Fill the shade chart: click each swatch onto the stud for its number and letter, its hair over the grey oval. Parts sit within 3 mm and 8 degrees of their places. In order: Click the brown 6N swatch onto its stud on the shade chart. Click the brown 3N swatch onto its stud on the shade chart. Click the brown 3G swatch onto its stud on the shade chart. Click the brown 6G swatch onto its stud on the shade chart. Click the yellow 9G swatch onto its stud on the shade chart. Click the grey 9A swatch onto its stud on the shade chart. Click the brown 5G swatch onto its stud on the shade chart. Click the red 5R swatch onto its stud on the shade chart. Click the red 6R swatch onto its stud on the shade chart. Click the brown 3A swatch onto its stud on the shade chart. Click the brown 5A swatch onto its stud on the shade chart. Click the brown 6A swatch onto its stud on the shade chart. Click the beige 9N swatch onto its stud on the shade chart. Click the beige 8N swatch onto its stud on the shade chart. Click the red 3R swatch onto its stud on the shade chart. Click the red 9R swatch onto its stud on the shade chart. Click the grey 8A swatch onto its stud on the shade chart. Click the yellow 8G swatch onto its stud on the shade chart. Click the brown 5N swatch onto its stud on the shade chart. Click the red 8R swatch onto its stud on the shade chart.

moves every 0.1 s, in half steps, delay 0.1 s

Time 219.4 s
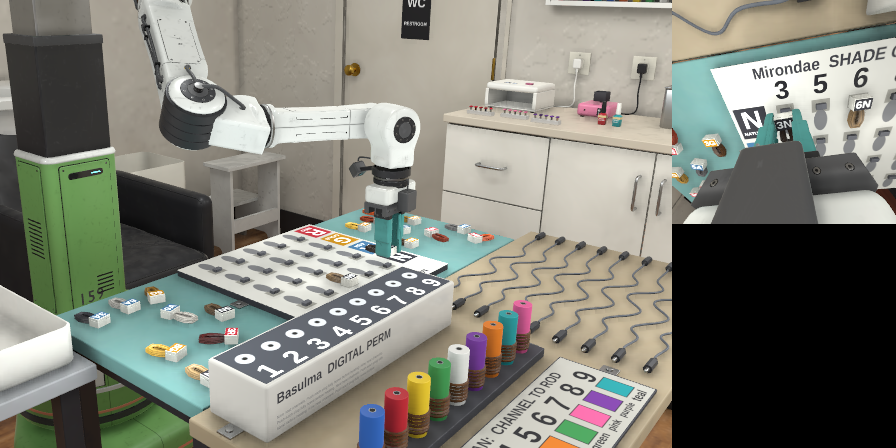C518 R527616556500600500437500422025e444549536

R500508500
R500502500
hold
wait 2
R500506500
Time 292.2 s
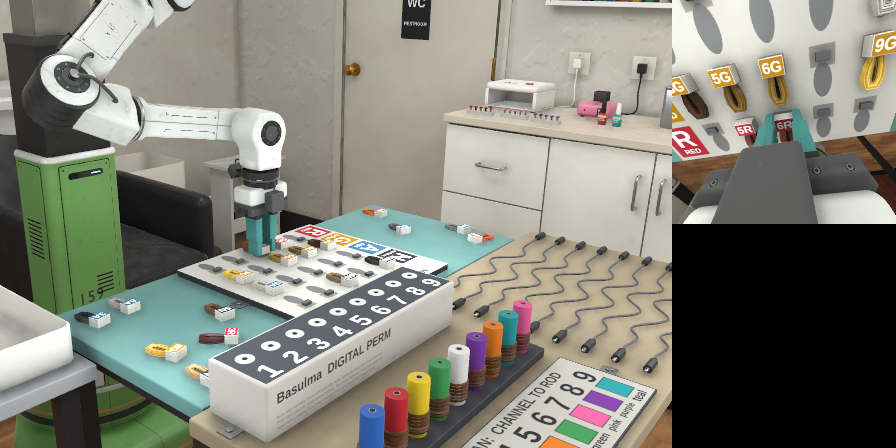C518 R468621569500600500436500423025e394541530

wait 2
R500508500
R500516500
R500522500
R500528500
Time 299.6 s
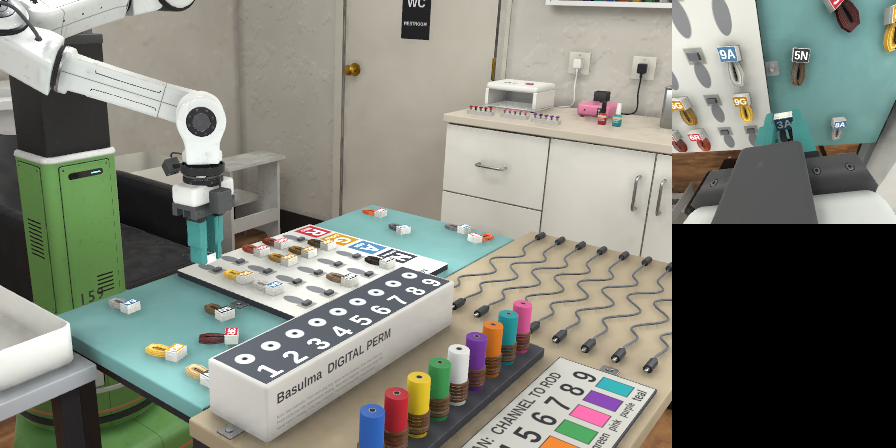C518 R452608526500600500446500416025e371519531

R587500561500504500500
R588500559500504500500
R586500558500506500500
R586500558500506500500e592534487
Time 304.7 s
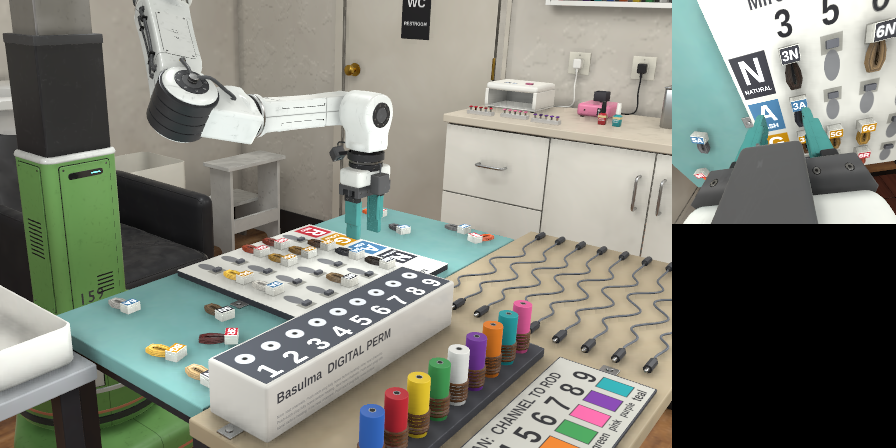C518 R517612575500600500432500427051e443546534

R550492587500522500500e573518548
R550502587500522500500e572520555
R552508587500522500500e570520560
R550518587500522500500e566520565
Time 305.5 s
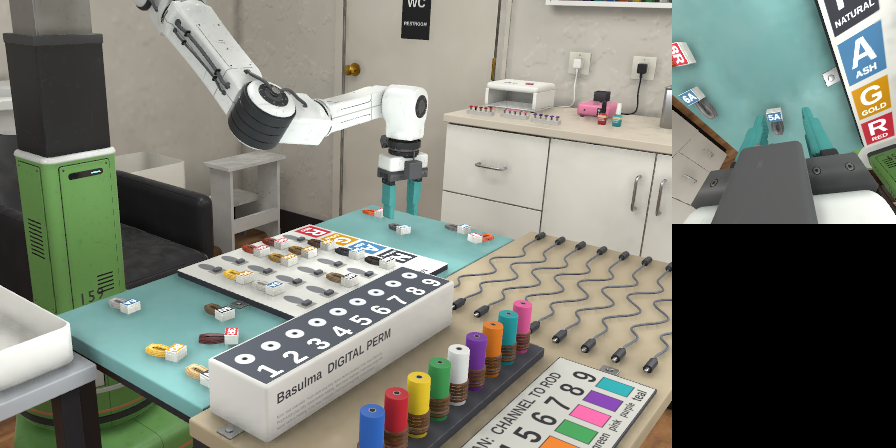C518 R538615610499600500413499450051e471553557

R505520509
hold
R500502500
hold
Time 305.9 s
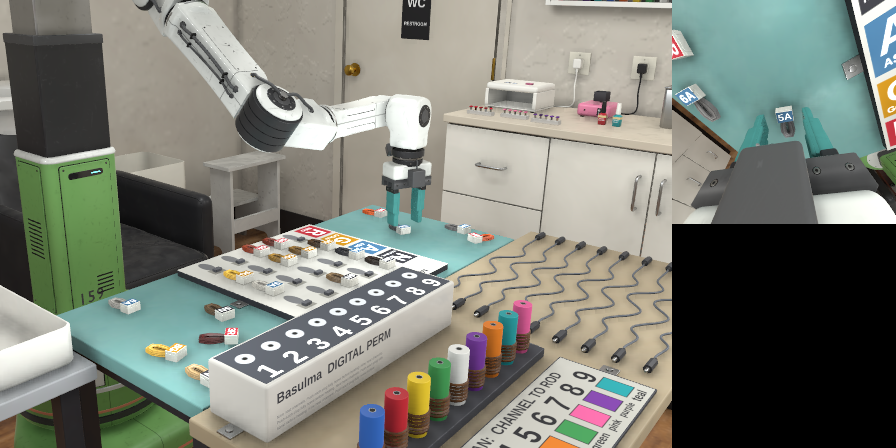C518 R540619614500600500413500452051e473555561

hold
R497516501498502499460
R497530503498502499460
R497528503500500500460
R500514500500500500500
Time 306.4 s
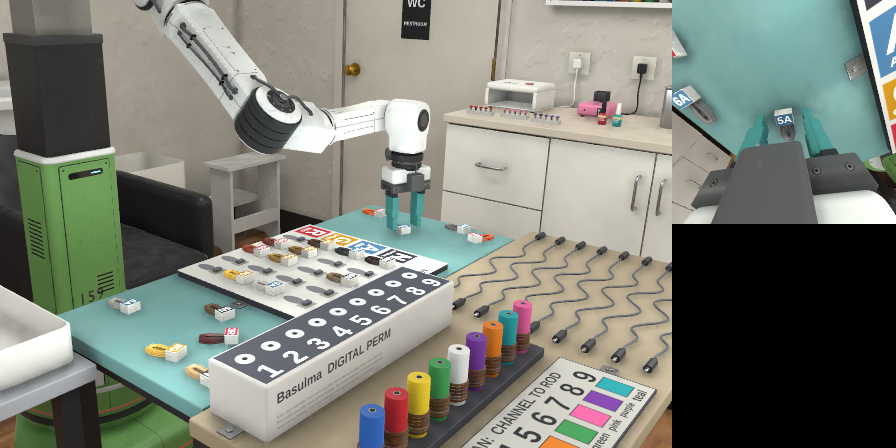C518 R540622614500600500412500452051e472556562

R501504498500500500460
R500500500500500500462
hold
hold
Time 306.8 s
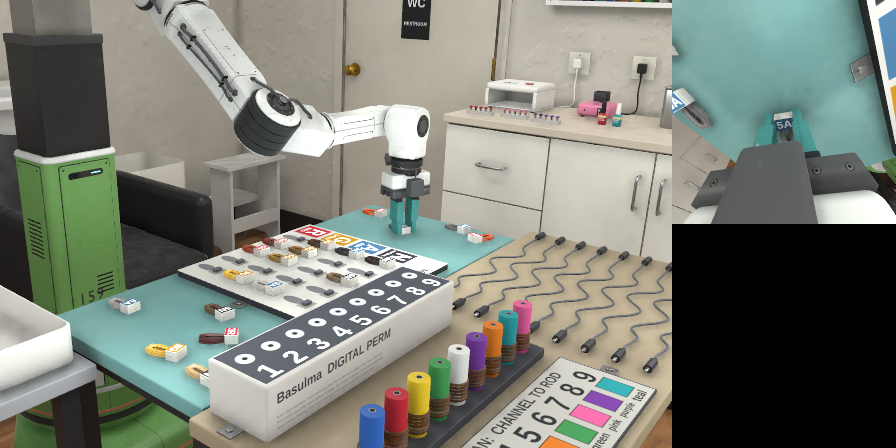C518 R540624614500600500412500452025e472557562

hold
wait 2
R500478500e506488492
R497456497e505482483
R487442479500498500500e494482469
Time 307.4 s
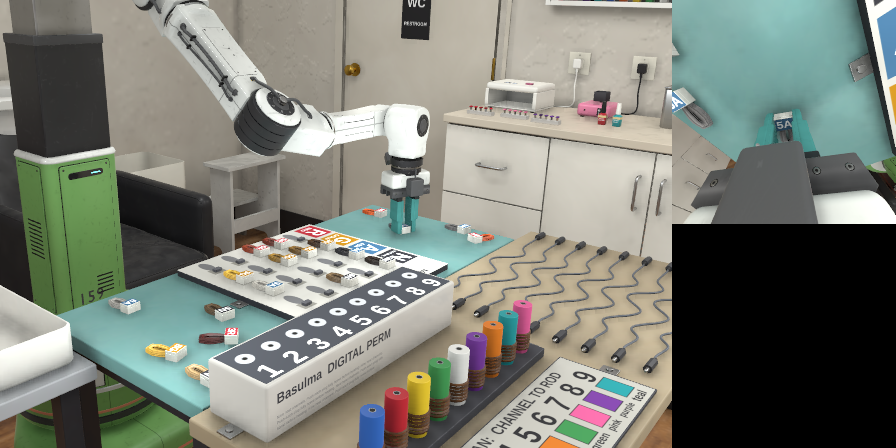C518 R540623614500600500412500452025e472556562

R473444460500494500500e475484457
R460452435500488500500e455484442
R450466418499484502500e441484434
R444480411499482502500e430484433
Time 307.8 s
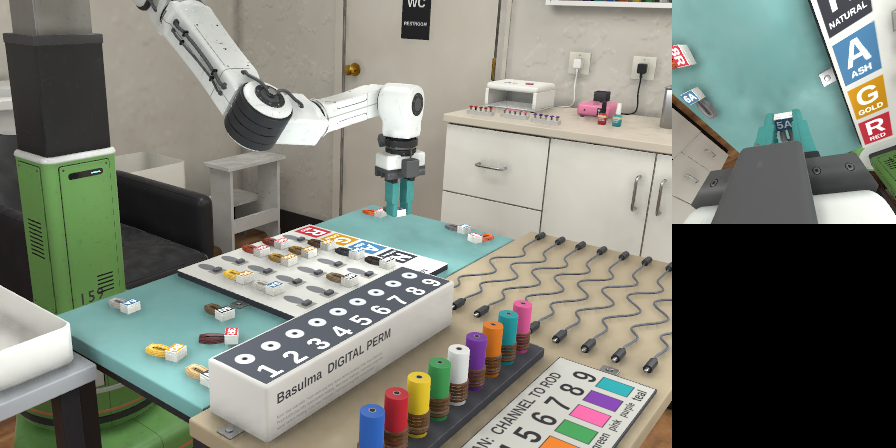C518 R535612606501600500414501448025e467552553

R442486410499482502500e426482438
R443494410501482503500e422482443
R443500408499482502500e421480447
R445504409500482500500e420478453
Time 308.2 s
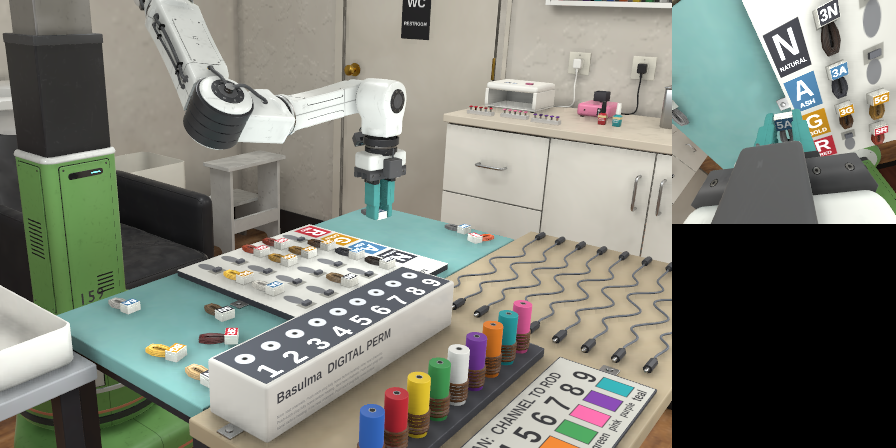C518 R523609587500600500422500438025e452549540

R444508411500482500500e420478459
R444516411500482500500e419478466
R445524414500484500500e425480472
R454530428500488500500
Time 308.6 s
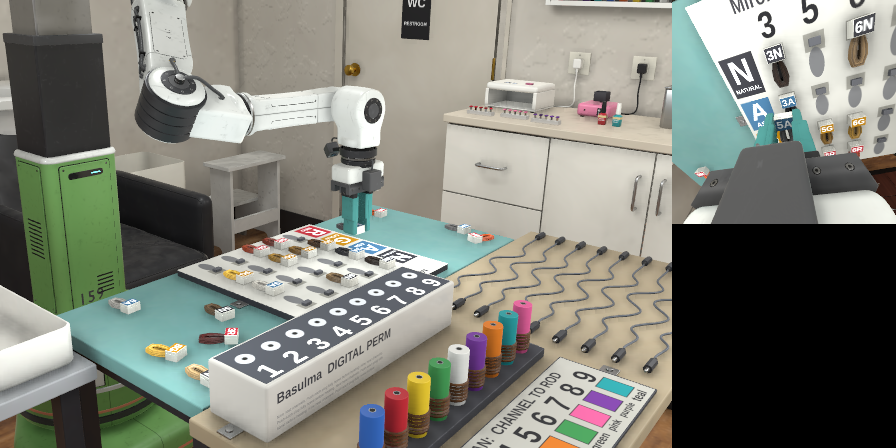C518 R513610571500600500430500429025e434545531

R468532447499492502500
R483526473
R493518491500498500500
R498510499
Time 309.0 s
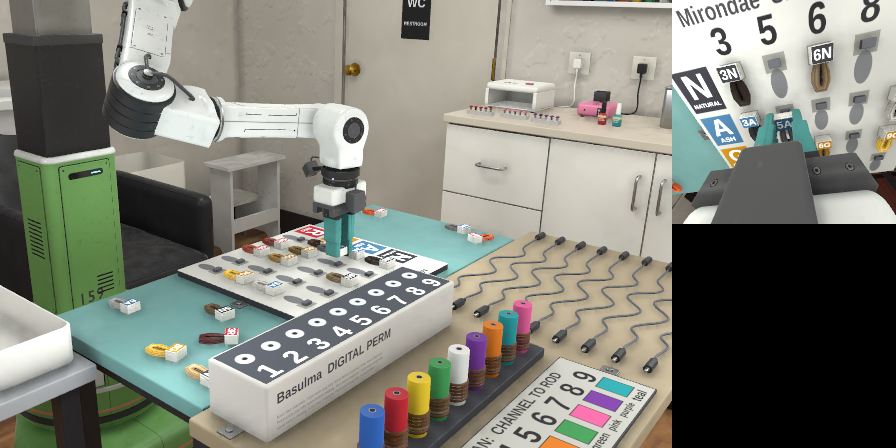C518 R504617557500600500436500423025e425543529

hold
hold
hold
R499506502
R499514502
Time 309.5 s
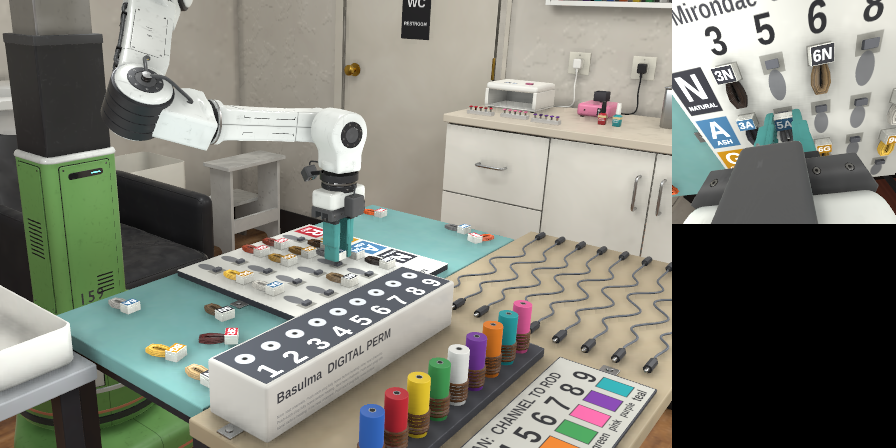C518 R504618557500600500436500423025e424544529

R500514500
R502508501
R500504500
hold
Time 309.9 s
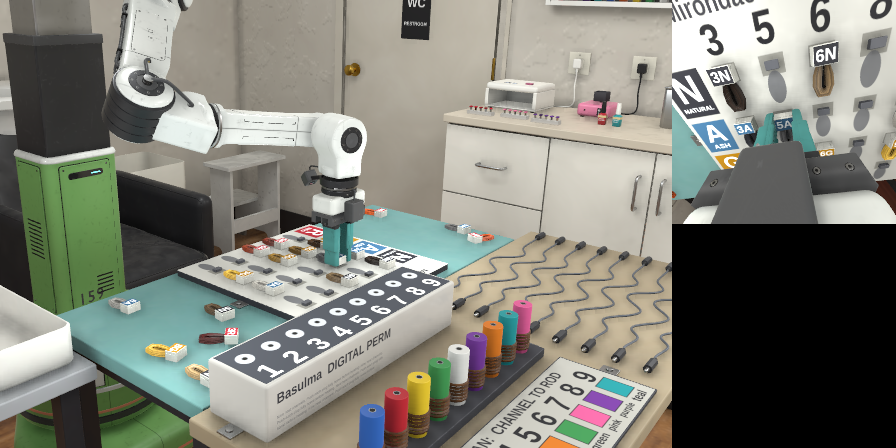C518 R504621557500600500436500423025e424545530

hold
hold
R500508500
R500516500
R500522500
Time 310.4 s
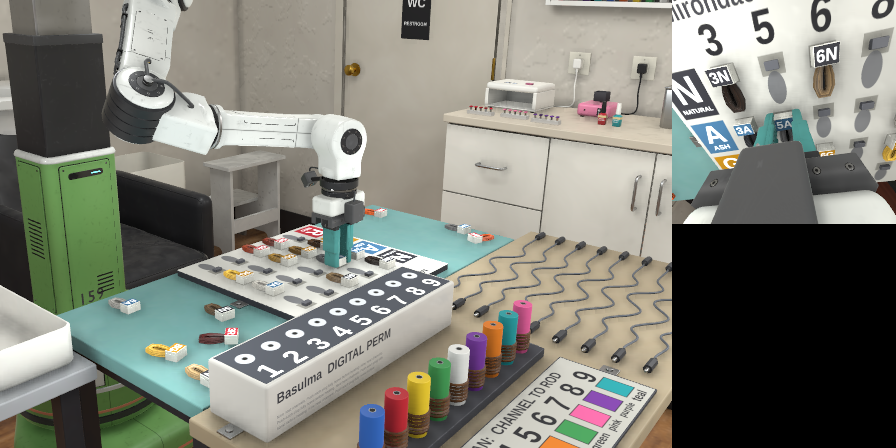C518 R504621557500600500436500423025e424545530

R499526502
R499528502
R498524499
R498512499
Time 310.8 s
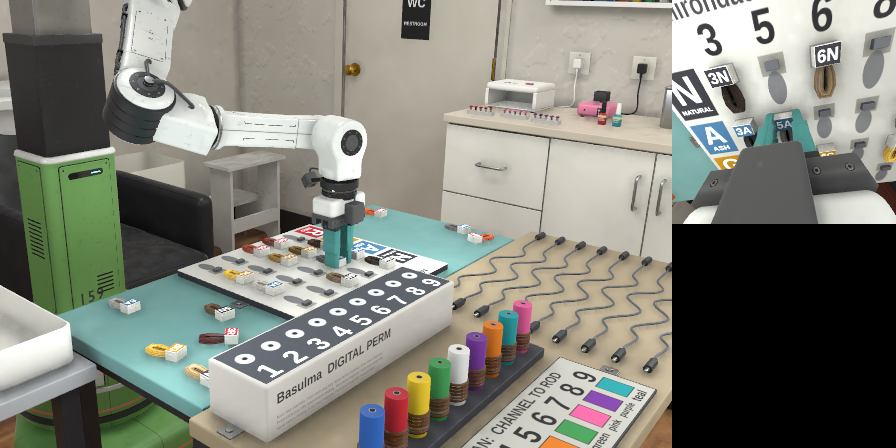C518 R504622557500600500436500423025e425546530

R498500499e502494496
R500498500
hold
R500498500498500499500
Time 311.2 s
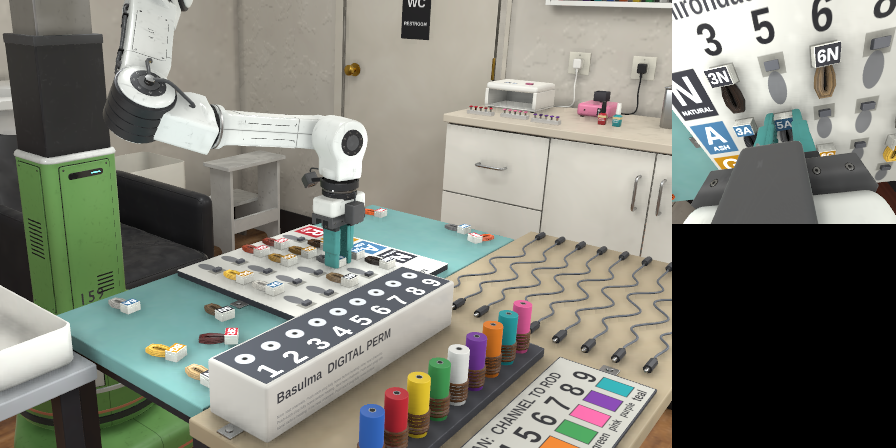C518 R504622557500600500436500423025e425545529

hold
hold
R500498500498500499512
hold
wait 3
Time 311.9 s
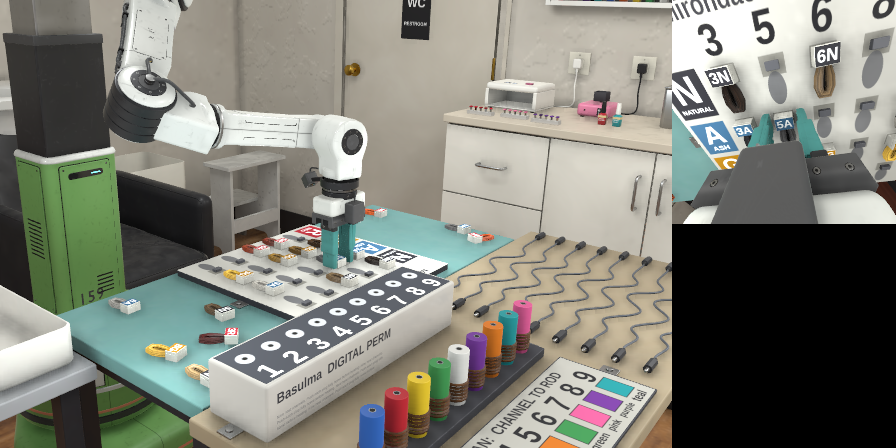C518 R504621557500600500436500423037e425545529

hold
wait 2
R499480502500500500514
R503462503
R518452514
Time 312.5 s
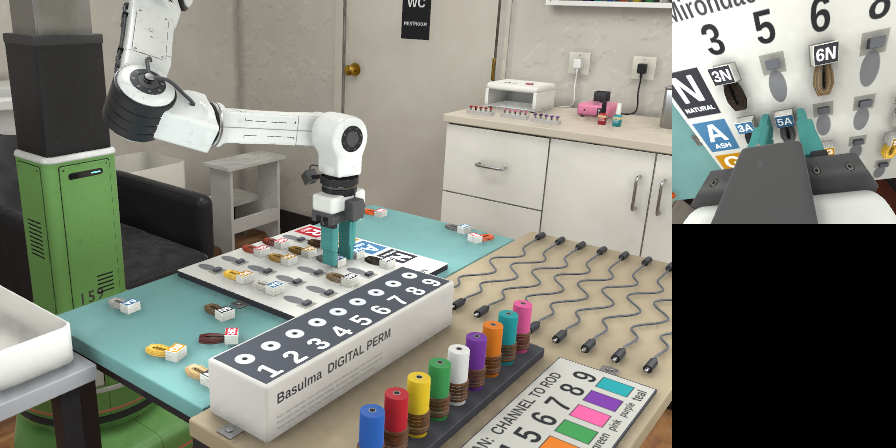C518 R504620557500600500436500423037e425544529

R537454531
R558460553500502500500e570496508
R575470564500504500500e590500519
R583482570502504501500e599504529
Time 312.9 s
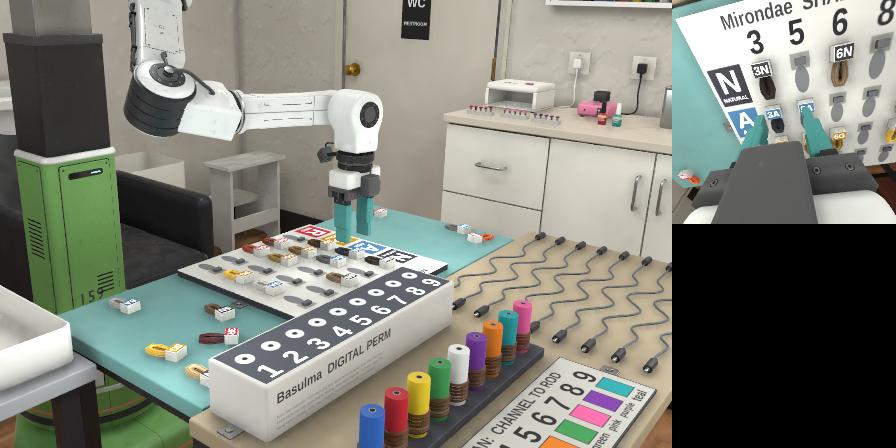C518 R513610565500600499435500424051e433542529

R583490570500504500500e597504537
R581494571500504500500e595504543
R581496571501504498500e591502547
R581500569501504498500e588500553
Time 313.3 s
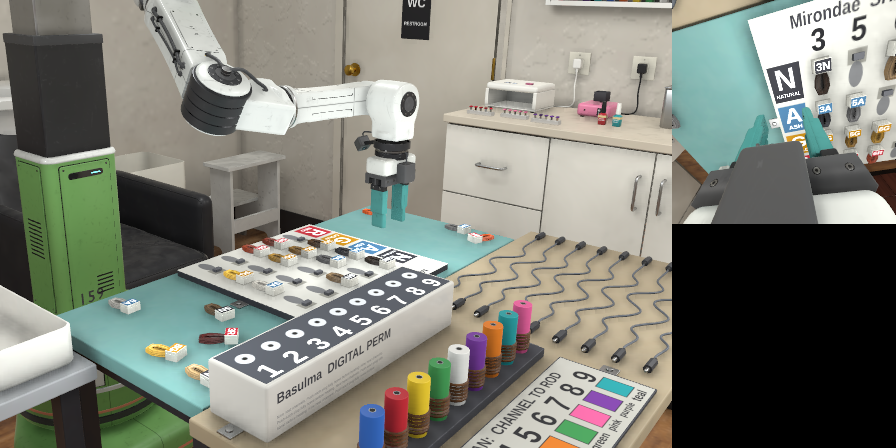C518 R531608580499600500433499426051e454543537

R581500569500504500500e588496559
R581500571500504500500e586492565
R583500570501504498500e582490568
R583504570501504498500e577488574
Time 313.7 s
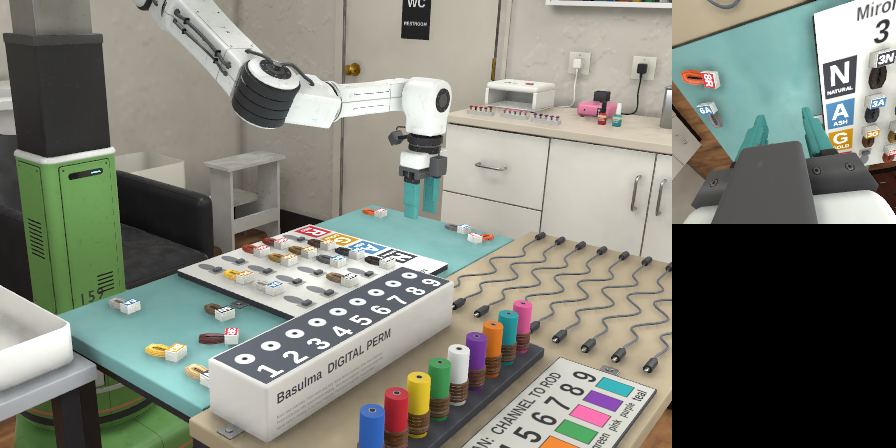C518 R546608593499600500431499428051e473542549

R581510569499504497500e574488581
R581520569499504497500e570488591
R578530566e564490599
R564538553500502500500e551494595
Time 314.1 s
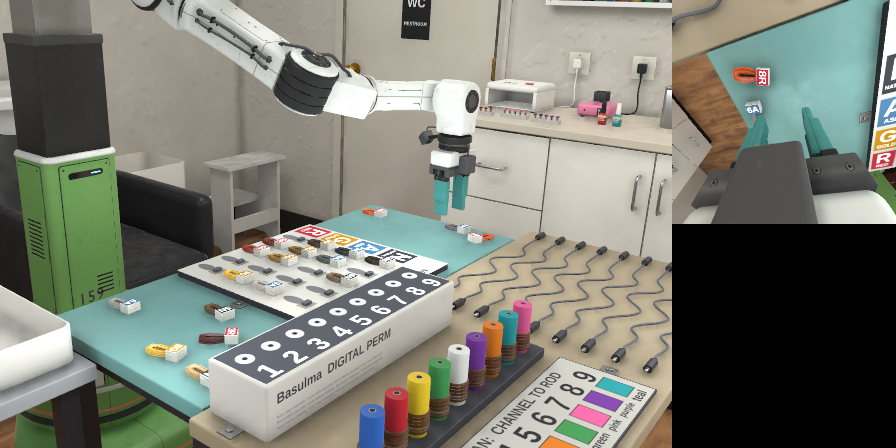C518 R565611609499600500429500430051e489539566

R546540539e535500582
R526534520e516502550
R510522507
hold
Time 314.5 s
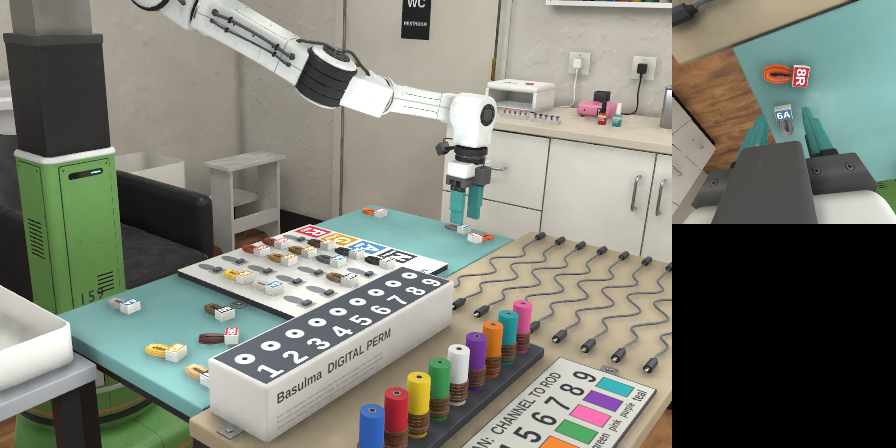C518 R573619616499600500428499430051e497539584

hold
hold
hold
R499516502501500498460
R499530502501500498460
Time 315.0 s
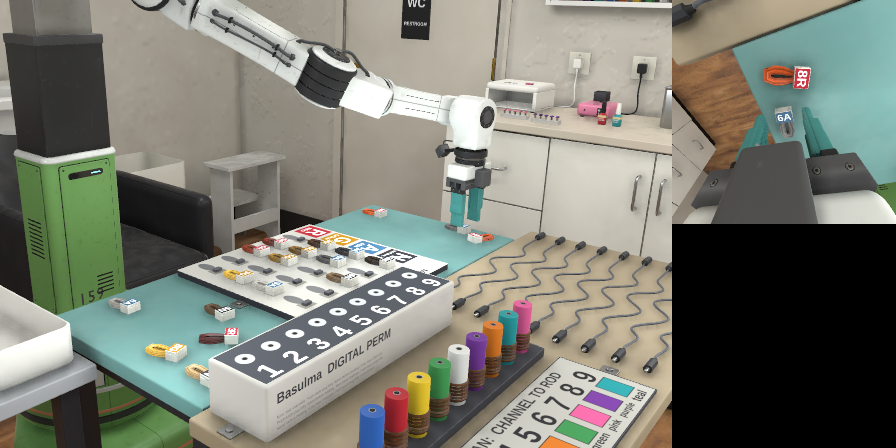C518 R573619616499600500428499430051e497539584

R497528501500500500460
R500512500
R500504500500500500460
R500500500500500500463
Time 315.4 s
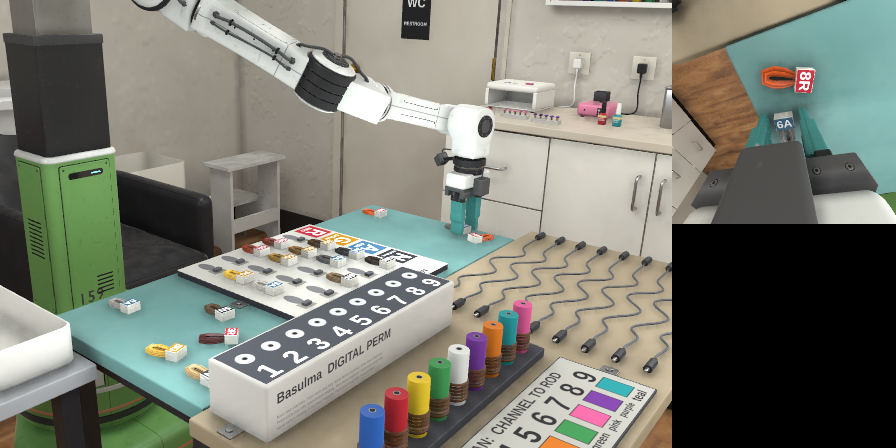C518 R573624617500600500428500430037e496541586

hold
hold
R500500500
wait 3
R498476499
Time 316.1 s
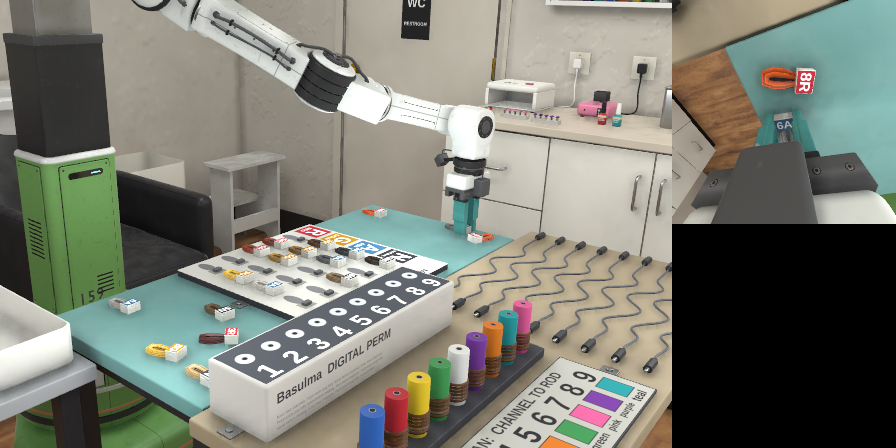C518 R573625617500600500428500430025e497541587

R495452496
R482438481
R464440467e474486419
R442450447500498500500
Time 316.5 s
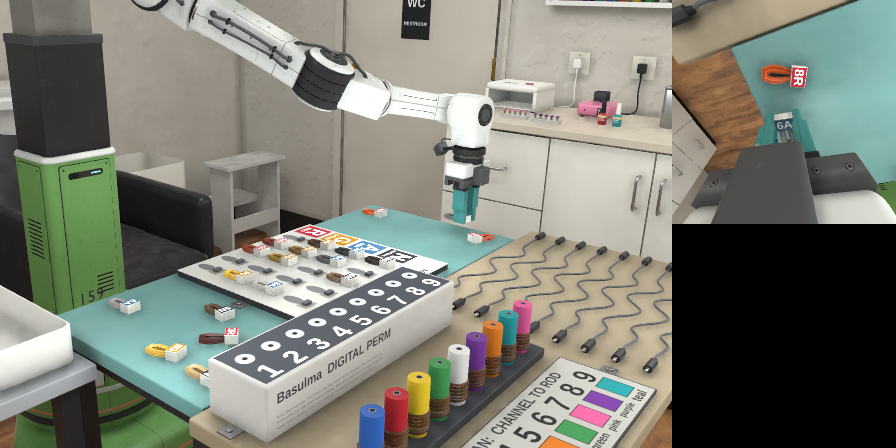C518 R572617615500600500428500430025e495540580

R426464434
R416478427499496502500e428514404
R415486425e425512411
R417494425501496503500e421512421
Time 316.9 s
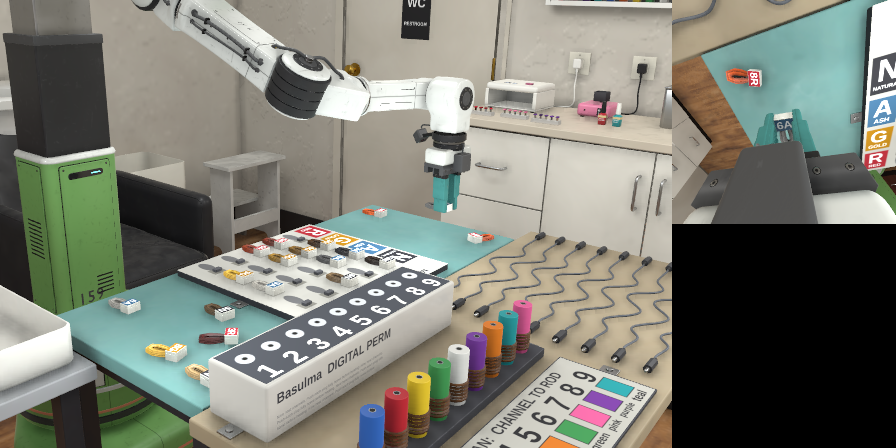C518 R560609604501600500429501429025e483541560

R417500425e415512429
R417502425500496500500e413508435
R417502425500496500500e410506440
R417500425499496502500e410504446
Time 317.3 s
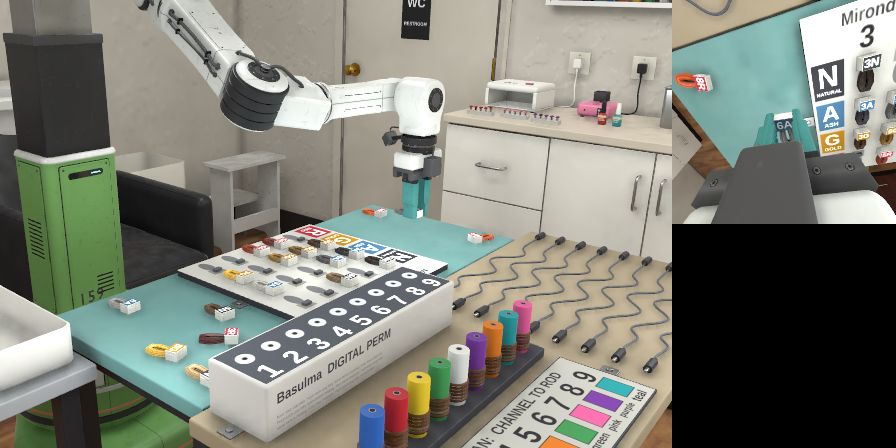C518 R540608587501600500431501427025e466543544

R417500425e408500450
R417500425499498502500e406496456
R418500426499496502500e404492461
R418504426500496500500e403490467
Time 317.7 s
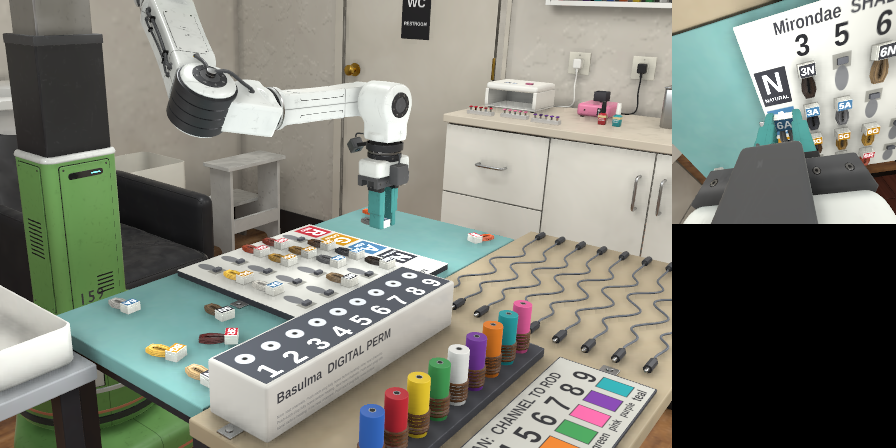C518 R525608573501600500433500426025e446543533

R418512426500496500500e403488472
R418520426
R421526430499496502500
R436534440
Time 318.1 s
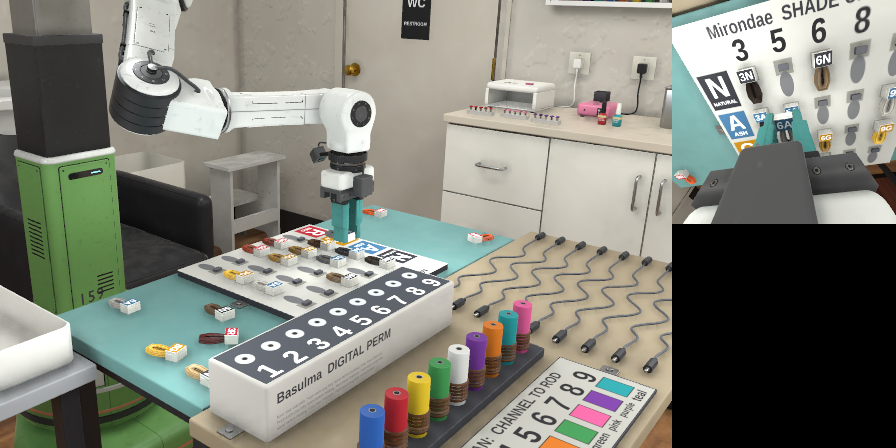C518 R506610556501600500435500424025e425541527

R453536456
R474530478
R491520492
R498510499
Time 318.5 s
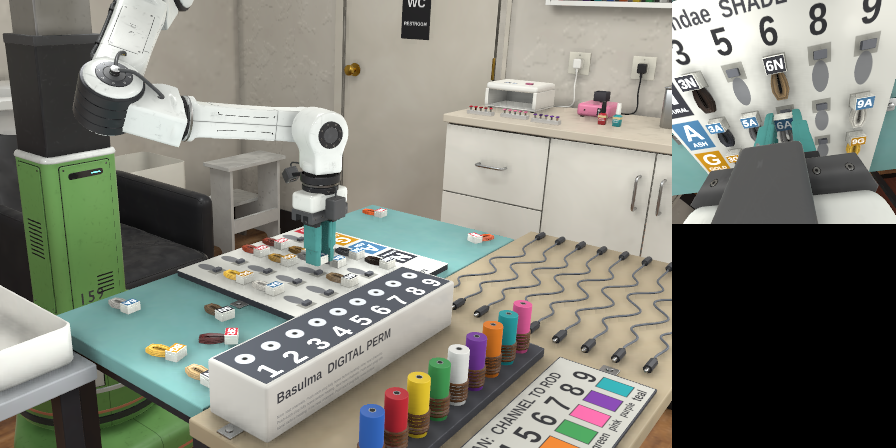C518 R495617546500600500436500423025e413542528

hold
hold
hold
R500506500e503496499
R500514500
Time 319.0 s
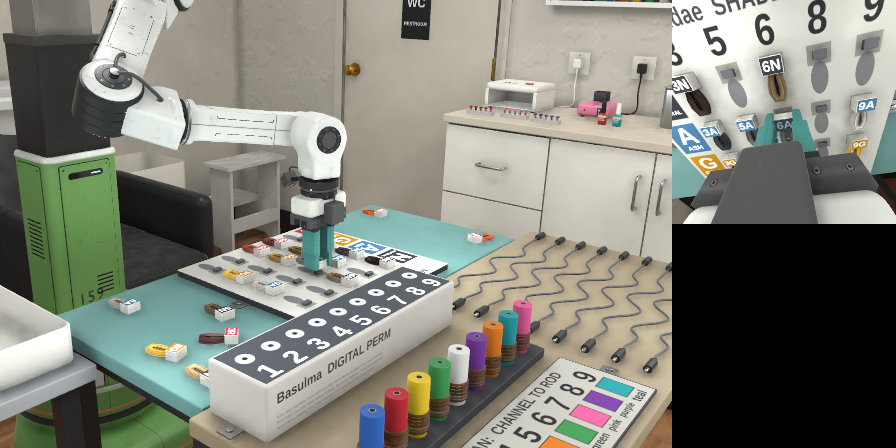C518 R495618546500600500436500423025e413543528

R500514500
R499510502
hold
hold
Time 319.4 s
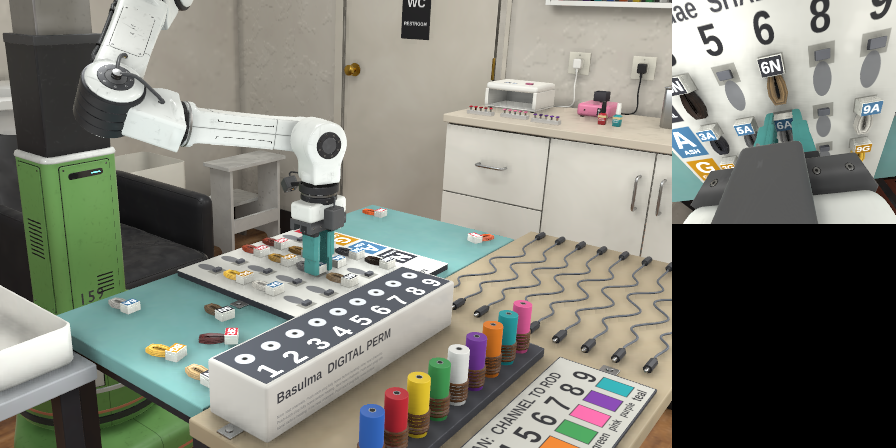C518 R495621546500600500436500423025e413543528

hold
R500508500
R499516502
R499522502
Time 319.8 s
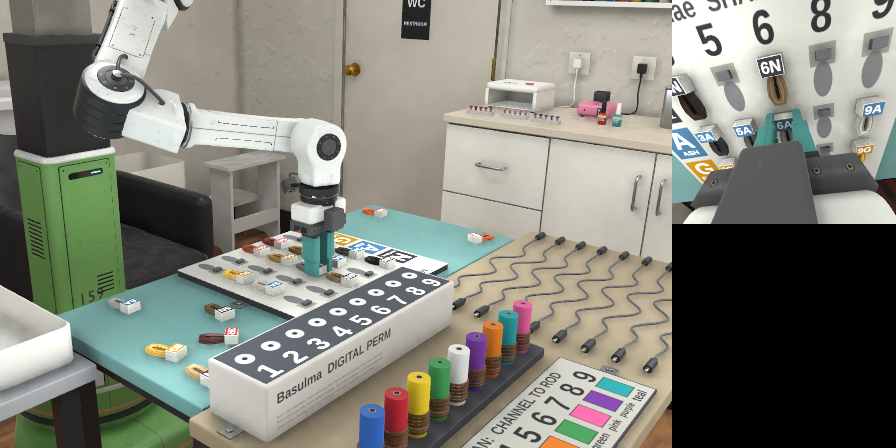C518 R495621546500600500436500423025e413543528

R499528502
hold
R499524502
R499512502
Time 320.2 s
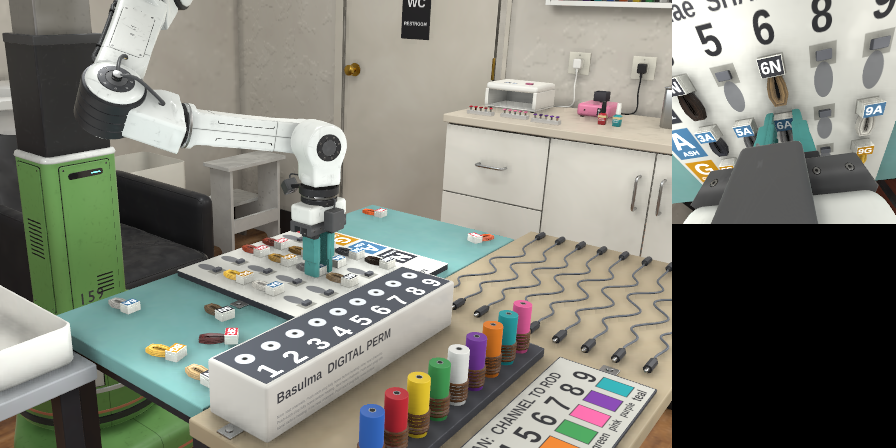C518 R495622546500600500436500423025e414544529

R499500502
R499498502
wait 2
R499498502500498500512
hold
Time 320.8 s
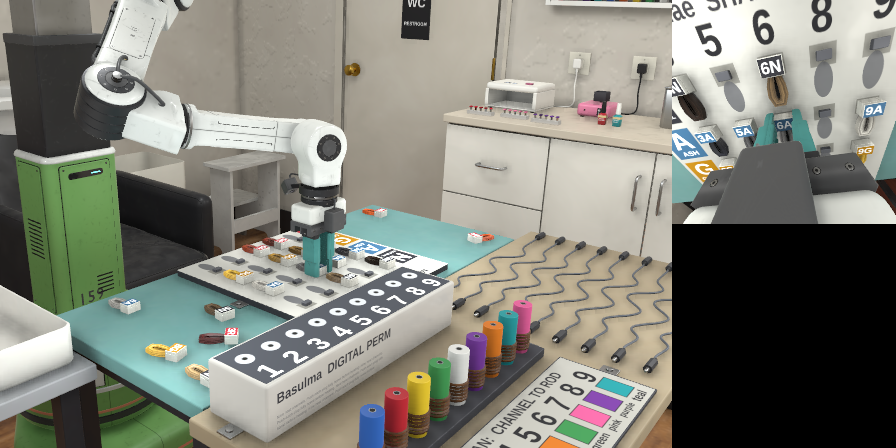C518 R495622546500600500436500423025e413544529

R499498502500500500500
hold
hold
hold
hold
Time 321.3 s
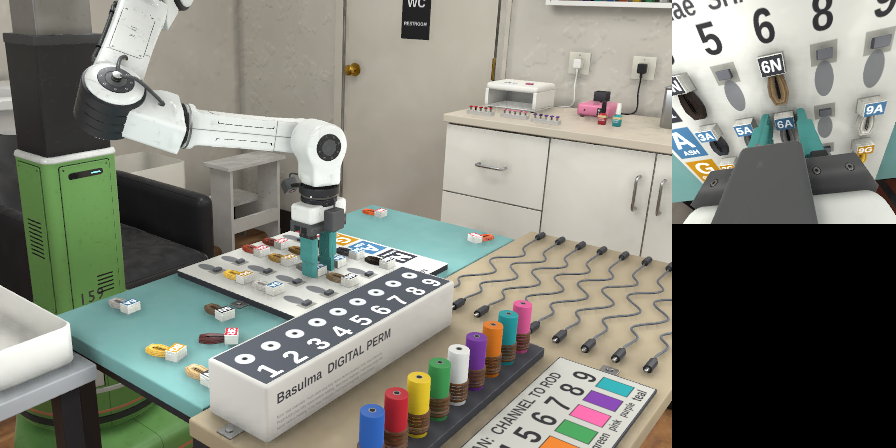C518 R495621546500600500436500423037e413544529

hold
R501482498500500500514
R498464495
R493454475500510500500e487474486
R488456451500522500500e478474486
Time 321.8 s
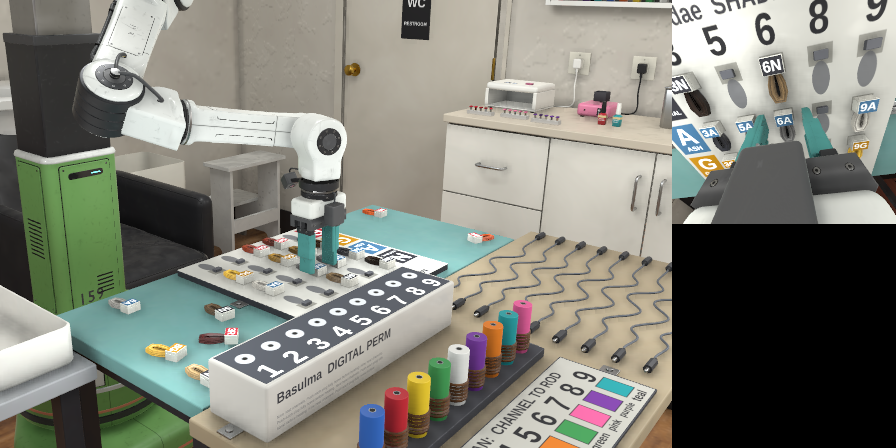C518 R495618546500600500436500423051e413542528

R484462426500540500500e468480493
R479470406500554500500e466488499
R475482396500562500500e469496502
R473490395500564500500e472500503
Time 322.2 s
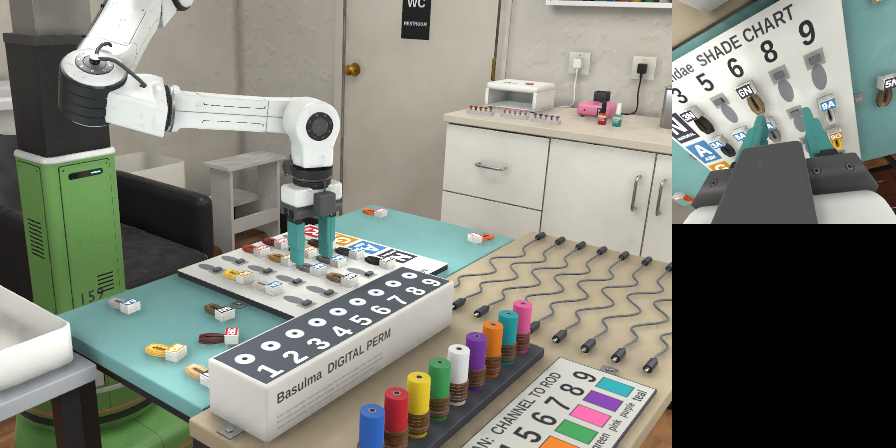C518 R492610532500600500418500443051e407538526

R475496396500564500500e483502504
R477498397500564500500e492502503
R475504396500564500500e499506502
R475510396500564500500e506506502
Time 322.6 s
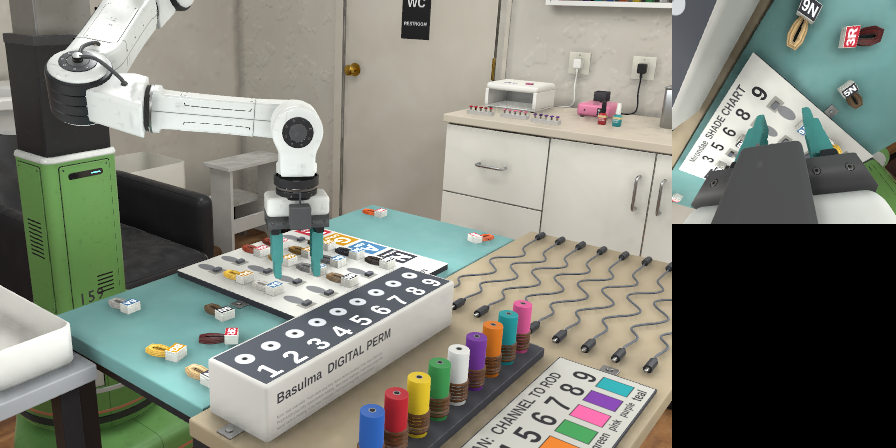C518 R487609510500600500401500486051e403538527

R477520397500562500500e517508501
R477528401498560499500e524508499
R481536418497546501500
R486536440497530501500
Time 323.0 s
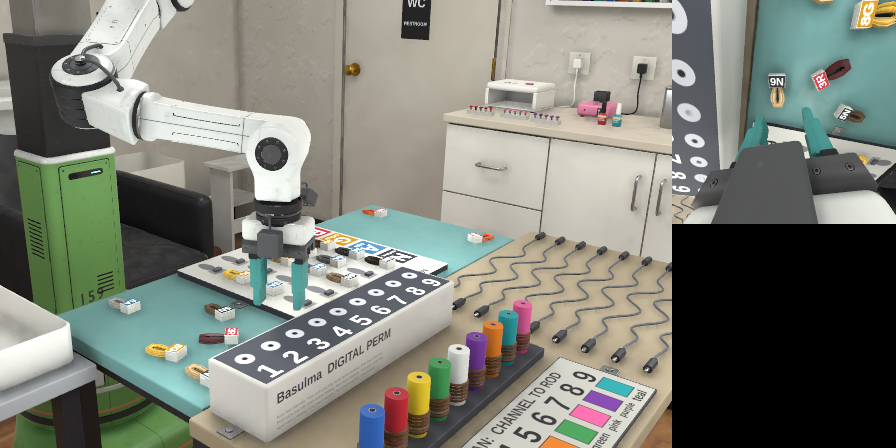C518 R482613488500600501405500531051e406540527

R494530469498514499500
R498522488
hold
hold
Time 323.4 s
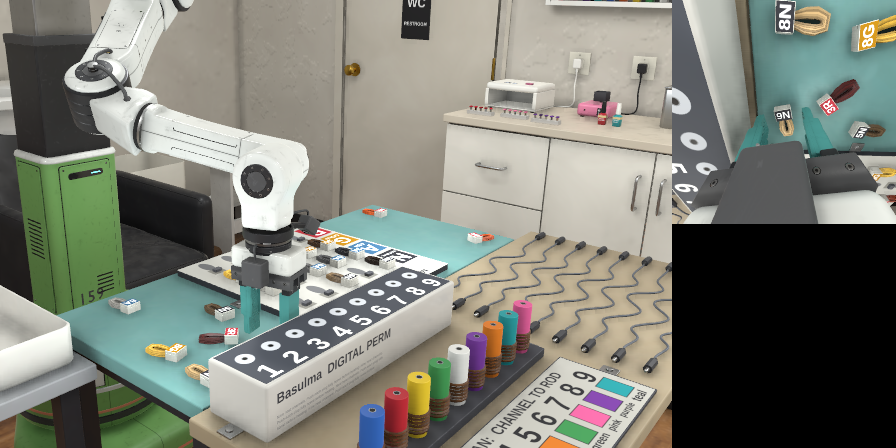C518 R480619480500600500410500544051e411542528

R499498502500500500500
hold
R500500500
hold
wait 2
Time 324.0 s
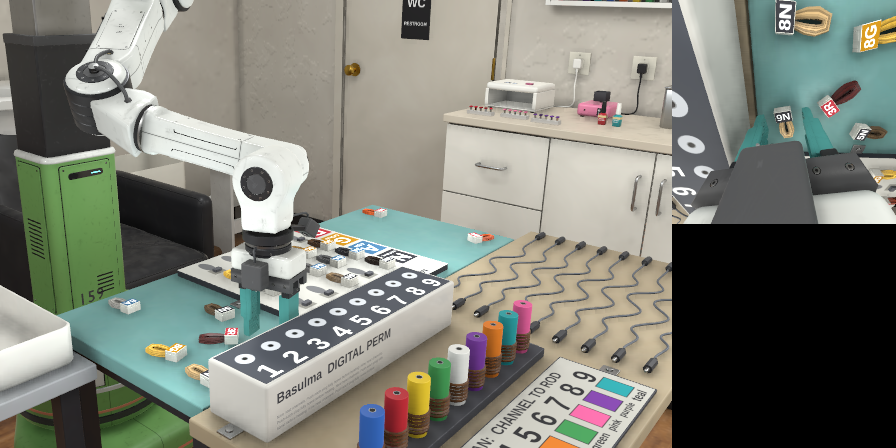C518 R480620480500600500410500544051e411542528

R502514501500500500460
R503528499500500500460
R503528499500500500460
R500514500
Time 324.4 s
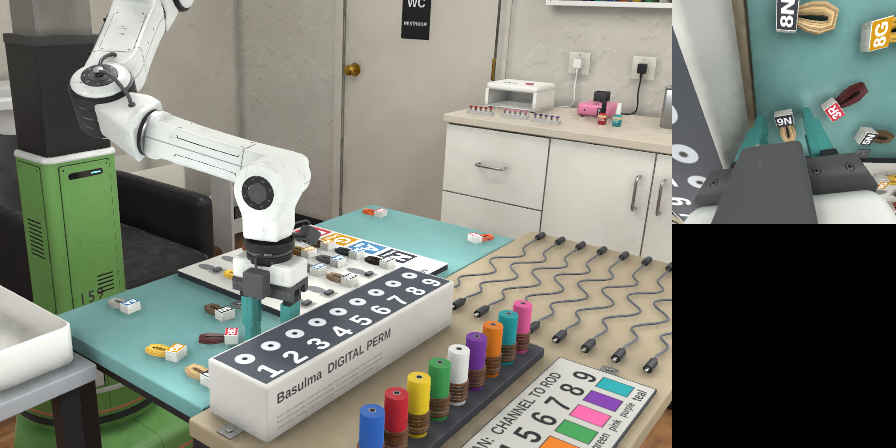C518 R480623479500600500410500544051e412543528

R498504499
R500500500500500500460
R500500500
hold
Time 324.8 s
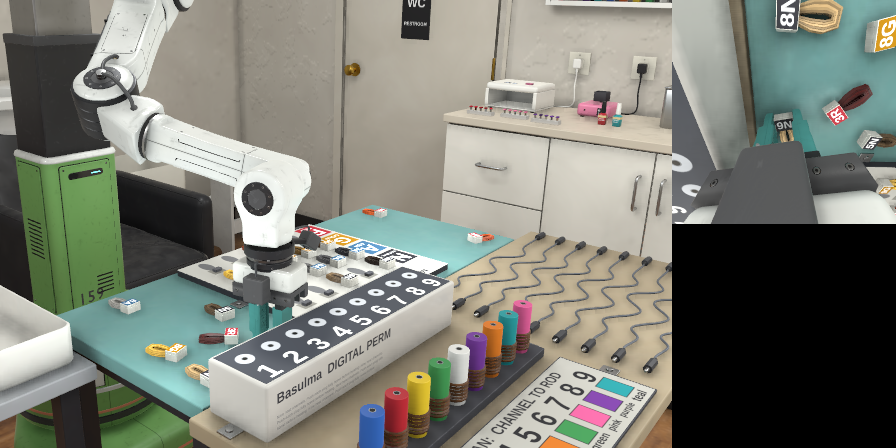C518 R480624479500600500410500544025e413544529

hold
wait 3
R500478500e494486493
R501458503499498502500e484476491
R503446514500488500500
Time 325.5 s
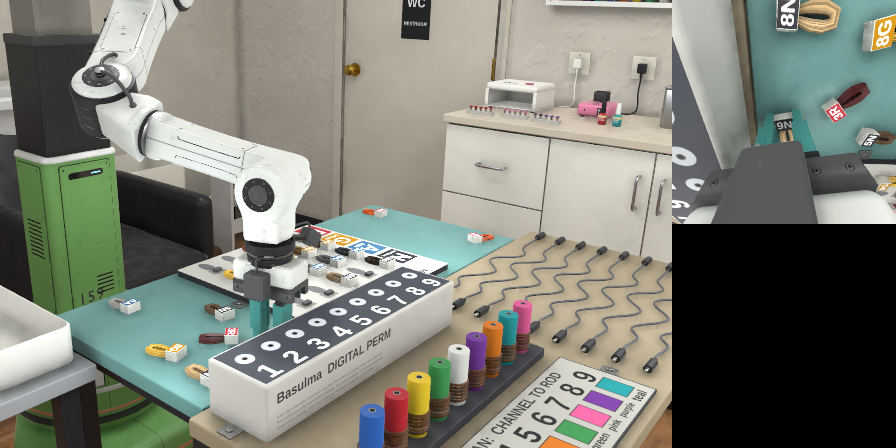C518 R480623479500600500410500544025e412543528

R509448530500474500500
R515454546500452500500
R519468558500434500500e482480492
R521480563502426501500e489478491
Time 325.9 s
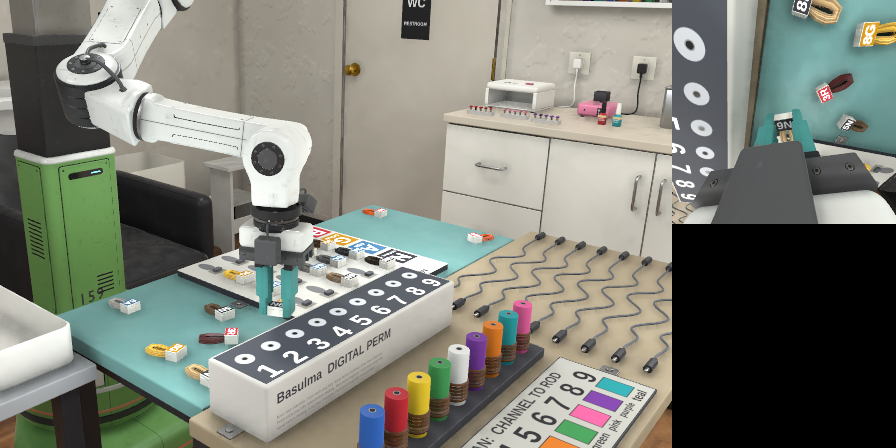C518 R483612487500600499402500520025e408539527

R521488563502424501500e494482493
R521498563500422500500e498488495
R520506565500422500500e502490494
R520516565500424500500e509494495
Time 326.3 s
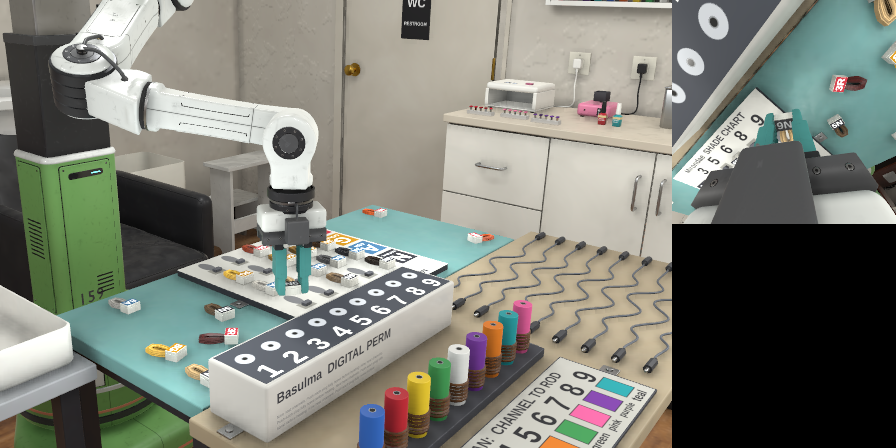C518 R487610500500600500406500465025e406535525

R522522561500428500500e512496497
R517526551500444500500
R513528536500462500500
R507524520502480501500
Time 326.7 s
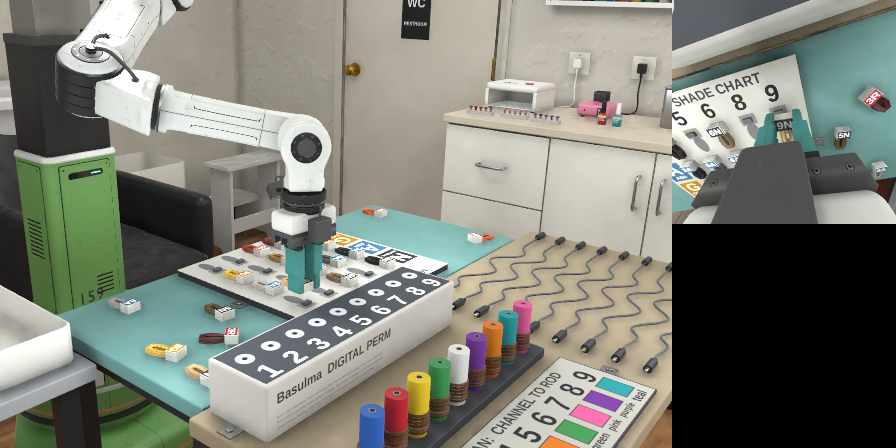C518 R491615512500600500432500427025e408535524

R501518507
hold
hold
hold
